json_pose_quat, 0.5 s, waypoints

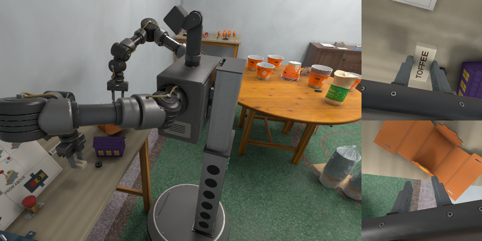R 502 -77 137, 0 19 -98, 89 45 8, 37. L 426 354 75, 0 0 -100, 11 -99 0, 33. Base. Camera -178 820 712, 26 -80 -54, -94 -33 4
{"right": {"position": [0.502, -0.077, 0.137], "rotation": [0.051, -0.516, -0.851, -0.080], "gripper": 0.037}, "left": {"position": [0.426, 0.354, 0.075], "rotation": [0.000, -0.999, -0.053, -0.001], "gripper": 0.033}, "base": [0.000, 0.000, 0.000]}

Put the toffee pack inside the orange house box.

{"left": {"position": [0.426, 0.354, 0.137], "rotation": [0.001, -0.999, -0.053, 0.000], "gripper": 0.031}}
